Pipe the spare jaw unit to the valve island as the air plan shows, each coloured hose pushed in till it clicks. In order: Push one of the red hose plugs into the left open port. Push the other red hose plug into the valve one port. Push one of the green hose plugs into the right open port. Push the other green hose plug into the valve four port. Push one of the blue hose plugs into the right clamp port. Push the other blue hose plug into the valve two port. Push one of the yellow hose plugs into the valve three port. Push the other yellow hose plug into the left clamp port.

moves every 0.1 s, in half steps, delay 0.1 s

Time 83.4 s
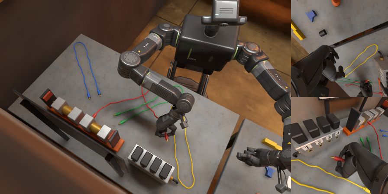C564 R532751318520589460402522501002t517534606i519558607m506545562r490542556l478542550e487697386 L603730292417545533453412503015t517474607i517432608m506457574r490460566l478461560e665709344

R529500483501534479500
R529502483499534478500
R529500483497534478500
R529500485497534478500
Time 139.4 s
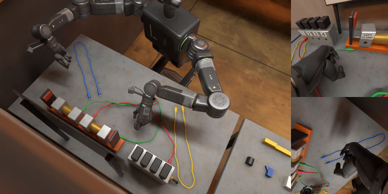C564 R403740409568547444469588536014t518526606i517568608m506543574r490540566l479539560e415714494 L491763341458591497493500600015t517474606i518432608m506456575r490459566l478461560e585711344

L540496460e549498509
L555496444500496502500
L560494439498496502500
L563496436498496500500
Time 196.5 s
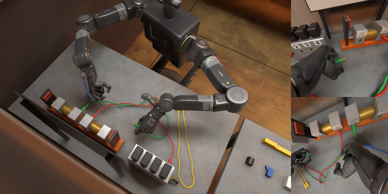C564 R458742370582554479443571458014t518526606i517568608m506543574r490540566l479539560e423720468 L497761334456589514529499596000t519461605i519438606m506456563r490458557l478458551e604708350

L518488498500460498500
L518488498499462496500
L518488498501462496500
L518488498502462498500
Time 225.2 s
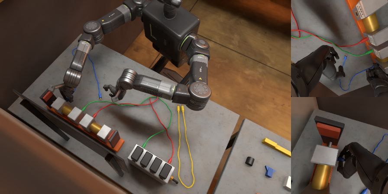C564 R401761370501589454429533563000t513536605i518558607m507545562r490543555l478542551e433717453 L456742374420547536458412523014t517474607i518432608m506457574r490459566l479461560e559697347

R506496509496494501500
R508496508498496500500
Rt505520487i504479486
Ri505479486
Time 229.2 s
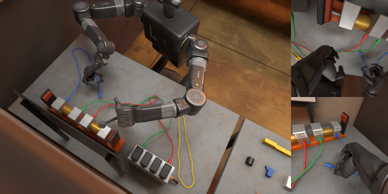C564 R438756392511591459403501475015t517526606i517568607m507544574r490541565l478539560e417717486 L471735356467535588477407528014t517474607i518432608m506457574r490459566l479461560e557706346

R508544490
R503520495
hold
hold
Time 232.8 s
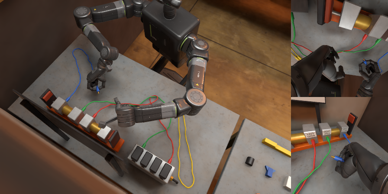C564 R441752384511591459403501475002t518534606i519558608m507544564r490541557l478541552e419714478 L471735356467535588477407528014t517474607i518432608m506457574r490459566l479461560e557706346

R500484502i502489494m500501499r500501499l500501499
hold
hold
hold
hold
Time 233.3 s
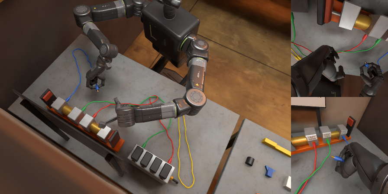C564 R441750384511591459403501475002t518534606i518558608m506544563r490542556l478542551e419713478 L471735356467535588477407528014t517474607i518432608m506457574r490459566l479461560e557706346

hold
B500501501
B500505508
B500514520
B500525535
R509496496500500502500 B499536549
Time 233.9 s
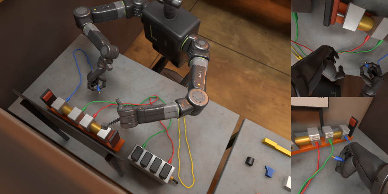C564 R446750378513590459404501471002t518534606i518558608m506545563r490542556l478542551e423713467 L477735352463535586476407528014t517474607i518432608m506457574r490459566l479461560e567706343

B498544561
B498549569
B498552573
B497552573
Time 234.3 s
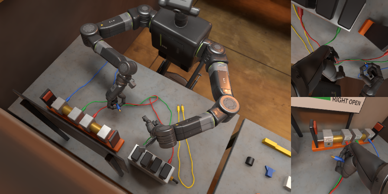C564 R481750348520591462411500454002t518534606i518558608m506545563r490542556l478542551e442713430 L517736328448534578471407522014t517474607i518432608m506457574r490459566l479461560e608706336

B497550571
R499498504 B498547567
B498542559
B499534547
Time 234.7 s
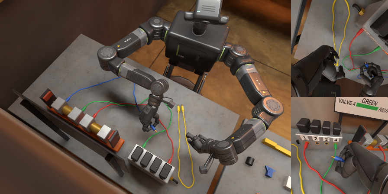C564 R524750324527591467422500437002t518534606i518558608m506545563r490542556l478542551e468713397 L564735311433534566468407516014t517474607i518432608m506457574r490459566l479461560e649706338

B499524534
B500513519
hold
hold
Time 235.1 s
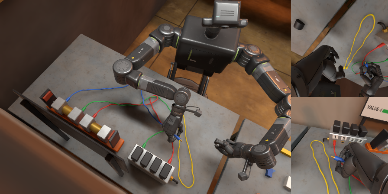C564 R544750317529591470428500430002t518534606i518558608m506545563r490542556l478542551e478713388 L584735308427534560467407513014t517474607i518432608m506457574r490459566l479461560e662706341

hold
hold
hold
hold
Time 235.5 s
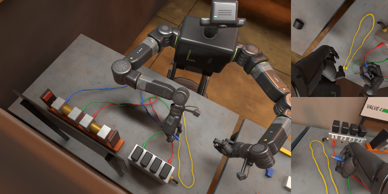C564 R543750317530591470428500431002t518534606i518558608m506545563r490542556l478542551e478713388 L583735308428535560466407513014t517474607i518432608m506457574r490459566l479461560e662706341

hold
hold
hold
hold
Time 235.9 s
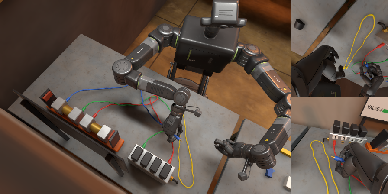C564 R543750317530591470428500431002t518534606i518558608m506545563r490542556l478542551e478713388 L583735308428535560466407513014t517474607i518432608m506457574r490459566l479461560e662706341

hold
hold
R498498502503508497500
R496498501505518495500
R496498501508528492500
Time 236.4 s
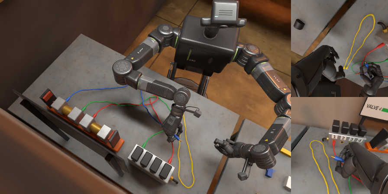C564 R543750317530591470424503435002t518534606i518558608m506545563r490542556l478542551e479713387 L583735308428535560466407513014t517474607i518432608m506457574r490459566l479461560e662706341

R494500499510532490500
R494500499510534490500
R494498499510536490500
R494498501508536488500
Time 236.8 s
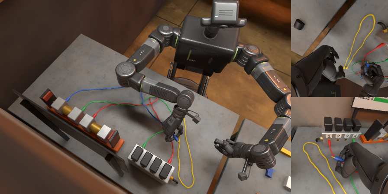C564 R541750316529591469412513455002t517534606i518558608m506545563r490542556l478542551e483713383 L583736308428535560466407513014t517474607i518432608m506457574r490459566l479461560e662706341

R494500501507536486500e518492488
R494500501507536486500e513480493
R494498499507536486500e515474493
R494496499505536487500e513474495
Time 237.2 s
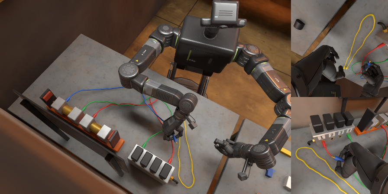C564 R540750316530589466405524480002t517534606i518558608m506545563r490542556l478542551e486710382 L583735308428535560466407513014t517474607i518432608m506457574r490459566l479461560e662706341

R494500501503536485500e510474498
R492498502503536485500e510476498
R492500502503536485500e509490496
R492500502501536485500e505500497
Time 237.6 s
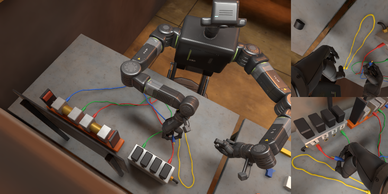C564 R539751315529587460406534505002t517534606i518558608m506545563r490542556l478542551e488706381 L583736308428535560466407513014t517474607i518432608m506457574r490459566l479461560e662706341

R494500501500536484500e502498500
R494500501500534484500e506486499
R494498501498534484500
R494498501497536486500
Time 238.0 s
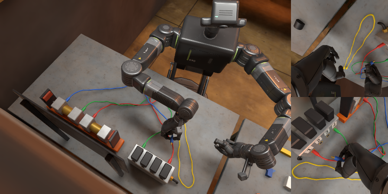C564 R538751315528584453414544527002t517534606i518558608m506545563r490542556l478542551e489704381 L583735308428535560466407513014t517474607i518432608m506457574r490459566l479461560e662706341

R494502501496536484500
R493506497495534487500
R488514492495530487500
R483530481496520493500t503510495r499501500
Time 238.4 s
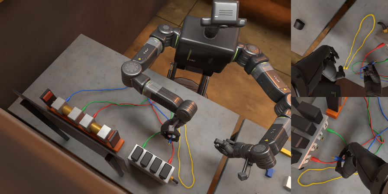C564 R536752313523580444428553545002t517534606i518558608m506545563r490542556l478542551e489707381 L583735308428535560466407513014t517474607i518432608m506457574r490459566l479461560e662706341

R477544470499510496500
R476540466
R479524470
R487508480t503513493i503487492
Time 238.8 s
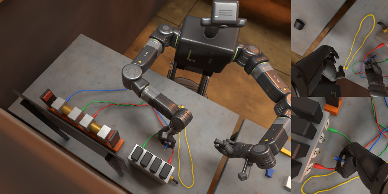C564 R532760307522579443431554548002t518534606i518558608m506545563r490543556l478542551e489711380 L583736308428535560466407513014t517474607i518432608m506457574r490459566l479461560e662706341

R494502491t502510495i502489494m500501499l500500499
hold
hold
hold
hold
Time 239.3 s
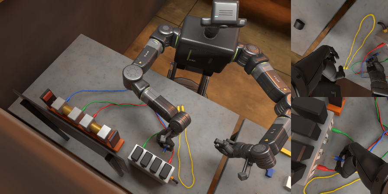C564 R531761305522579443431554548003t518534606i518558608m506545562r489543556l478542550e490712379 L583735308428535560466407513014t517474607i518432608m506457574r490459566l479461560e663706341

hold
hold
hold
hold
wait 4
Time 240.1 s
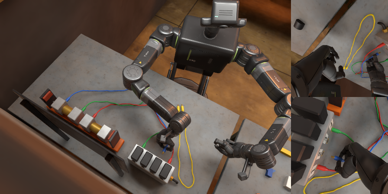C564 R531761305522579443431554548003t518534606i518558608m506545562r489543556l478542550e490712379 L583736308428535560466407513014t517474607i518432608m506457574r490459566l479461560e662706341

hold
hold
hold
hold
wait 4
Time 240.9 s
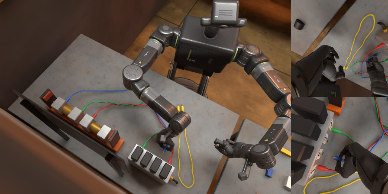C564 R531761305522579443431554548003t518534606i518558608m506545562r489543556l478542550e490712379 L583735308428535560466407513014t517474607i518432608m506457574r490459566l479461560e662706341

hold
hold
hold
hold
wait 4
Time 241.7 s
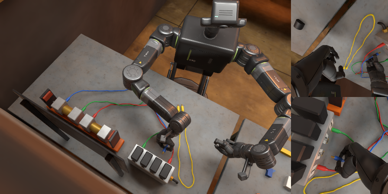C564 R531761305522579443431554548003t518534606i518558608m506545562r489543556l478542550e490712379 L583735308428535560466407513014t517474607i518432608m506457574r490459566l479461560e662706341

hold
hold
hold
hold
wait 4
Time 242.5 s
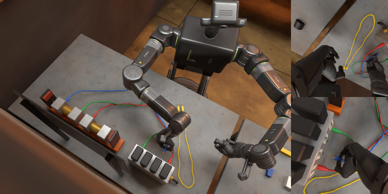C564 R531761305522579443431554548003t518534606i518558608m506545562r489543556l478542550e490712379 L583735308428535560466407513014t517474607i518432608m506457574r490459566l479461560e662706341

hold
hold
hold
hold
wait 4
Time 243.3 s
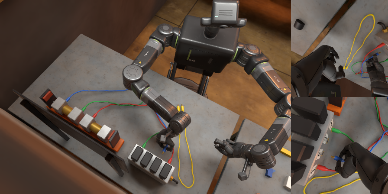C564 R531761305522579443431554548003t518534606i518558608m506545562r489543556l478542550e490712379 L583735308428535560466407513014t517474607i518432608m506457574r490459566l479461560e662706341

hold
hold
R492498492498500500500
R488498482496502501500
R485498479
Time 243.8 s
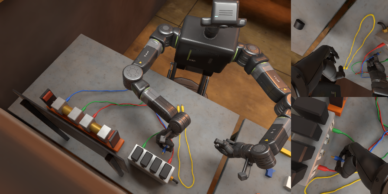C564 R530761303522578442431554548003t518534606i518558608m506545562r489543556l478542550e490712379 L583735308428535560466407513014t517474607i518432608m506457574r490459566l479461560e662706341

R488496482498502500500
R491496488
R495496495
hold
